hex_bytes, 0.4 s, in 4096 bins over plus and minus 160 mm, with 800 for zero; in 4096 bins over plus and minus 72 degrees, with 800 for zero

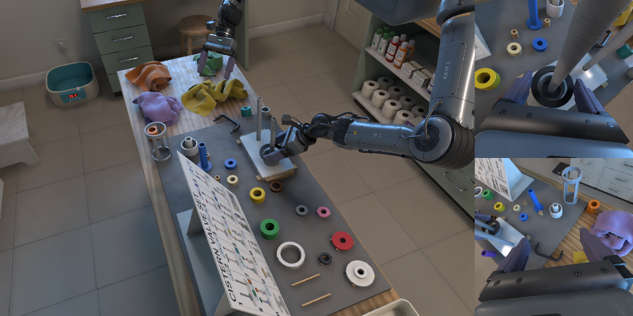R -100 696 1066, -30 69 -66, -91 0 42, 94. L 95 830 815, -69 68 25, 33 0 94, 78. Base. Camera 1697, -2 73 68, 100 2 0

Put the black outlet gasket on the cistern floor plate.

8008008008008008000006ED7FF8FF800800800403800800800
